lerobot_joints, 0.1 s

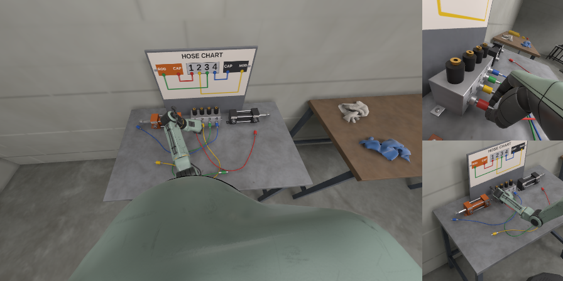R joints -1 26 75 -41 -96 107, 686 -130 51, 29 -8 -95, -27 -96 0, 0, tips 20 43 148, 22 69 150, 8 53 88, -13 49 78. Torso joints 724. Base. Head -20 57. Camera 95 -24 831, 51 -19 -84, -35 -94 0
{"j1.pos": -1.3, "j2.pos": 26.4, "j3.pos": 75.2, "j4.pos": -40.6, "j5.pos": -96.0, "j6.pos": 106.6, "grip.pos": 0, "thumb_x.pos": 19.6, "thumb_y.pos": 43.3, "thumb_z.pos": 147.8, "index_x.pos": 21.6, "index_y.pos": 69.0, "index_z.pos": 149.6, "middle_x.pos": 7.8, "middle_y.pos": 52.7, "middle_z.pos": 87.5, "ring_x.pos": -13.4, "ring_y.pos": 48.5, "ring_z.pos": 78.1, "t1.pos": 724.4, "forward.pos": 0.0, "left.pos": 0.0, "turn_left.pos": 0.0, "pan.pos": -20.3, "tilt.pos": 57.4}

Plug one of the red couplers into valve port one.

{"j1.pos": -1.3, "j2.pos": 26.7, "j3.pos": 74.7, "j4.pos": -40.6, "j5.pos": -95.8, "j6.pos": 106.7, "grip.pos": 0, "thumb_x.pos": 21.0, "thumb_y.pos": 56.7, "thumb_z.pos": 143.4, "index_x.pos": 24.1, "index_y.pos": 54.2, "index_z.pos": 144.1, "middle_x.pos": 7.8, "middle_y.pos": 52.7, "middle_z.pos": 83.7, "ring_x.pos": -13.4, "ring_y.pos": 48.5, "ring_z.pos": 74.9, "t1.pos": 724.4, "forward.pos": 0.0, "left.pos": 0.0, "turn_left.pos": 0.0, "pan.pos": -20.2, "tilt.pos": 57.4}
